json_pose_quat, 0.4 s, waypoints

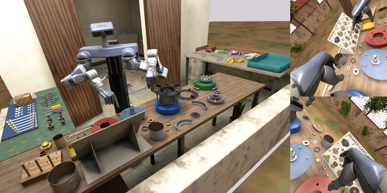R 545 166 236, 2 5 -100, 46 89 5, 69, tips 15 -10 123, 15 105 124, 7 43 74, -10 40 66, -22 39 59. L 369 410 287, -1 -1 -100, -100 9 1, 10, tips 15 -29 125, 15 -64 125, 7 -43 74, -10 -40 66, -21 -39 60. Base. Camera 1452 562 782, -87 -16 -47, -13 99 -9
{"right": {"position": [0.545, 0.166, 0.236], "rotation": [0.001, 0.238, 0.971, 0.027], "gripper": 0.069, "thumb": [0.015, -0.010, 0.123], "index": [0.015, 0.105, 0.124], "middle": [0.007, 0.043, 0.074], "ring": [-0.010, 0.040, 0.066], "little": [-0.022, 0.039, 0.059]}, "left": {"position": [0.369, 0.410, 0.287], "rotation": [0.005, 0.675, -0.738, 0.000], "gripper": 0.010, "thumb": [0.015, -0.029, 0.125], "index": [0.015, -0.064, 0.125], "middle": [0.007, -0.043, 0.074], "ring": [-0.010, -0.040, 0.066], "little": [-0.021, -0.039, 0.060]}, "base": [0.000, 0.000, 0.000]}

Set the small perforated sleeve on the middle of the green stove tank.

{"right": {"position": [0.607, 0.032, 0.225], "rotation": [0.000, 0.378, 0.926, 0.015], "gripper": 0.071, "thumb": [0.015, -0.012, 0.123], "middle": [0.006, 0.043, 0.073], "little": [-0.021, 0.039, 0.059]}, "left": {"thumb": [0.016, -0.028, 0.125], "index": [0.015, -0.063, 0.125], "middle": [0.006, -0.043, 0.074], "little": [-0.022, -0.040, 0.059]}}
